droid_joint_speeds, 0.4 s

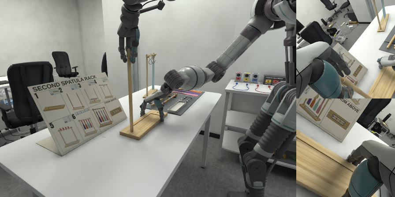R joints 47 -1 -64 77 -4 -85 75, 653 208 21, 0 1 -100, 97 -22 0, 106, tips 21 -4 153, 29 123 155, 6 122 154. L joints 115 70 -110 95 110 -48 -26, 697 408 365, -1 -1 -100, -73 68 0, 30, tips 21 -32 153, 34 -83 154, 9 -83 154. Torso joints 550. Base. Camera 420 1089 420, 27 -91 -30, -96 -28 -1

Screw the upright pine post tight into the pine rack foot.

[0.01, 0.00, 0.00, 0.01, 0.00, -0.01, 0.00, 0.24, -0.002, -0.002, 0.001, 0.004, 0.002, 0.000, 0.000, 0.000, 0.000, 0.25, 0.04, -0.26, 0.37, -1.19, 0.05, 1.99, 0.74, 0.000, 0.000, 0.000, 0.000, 0.000, 0.000, 0.000, 0.000, 0.000, -0.002, 0.000, 0.000, 0.000]
